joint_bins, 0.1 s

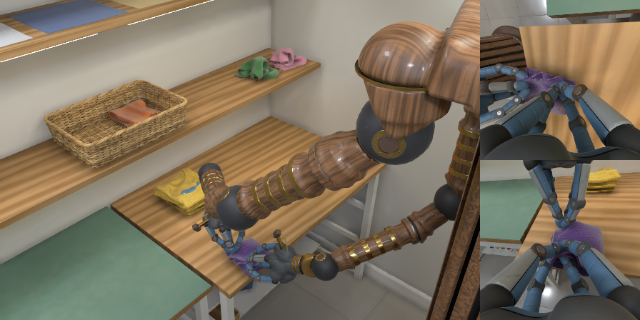R joints -52 -5 -1 75 -78 -40 -125, 556 103 48, 90 16 -40, -19 -69 -70, 2, tips 0 -7 180, 12 0 181, -7 14 180, -20 -1 180. L joints 19 45 -79 52 57 -84 -101, 652 111 53, -27 0 -96, 68 71 -19, 3, tips 0 8 181, 7 -3 182, 2 -15 180, -9 -1 182. Torso joints 580. Base. Camera -210 918 1196, 59 -59 -55, -72 -69 -3

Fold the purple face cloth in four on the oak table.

128 127 128 131 130 127 125 0 128 128 128 128 128 128 128 128 128 128 128 128 130 128 128 132 127 126 130 0 128 128 128 128 128 128 128 128 128 128 128 128 128 128 128 128
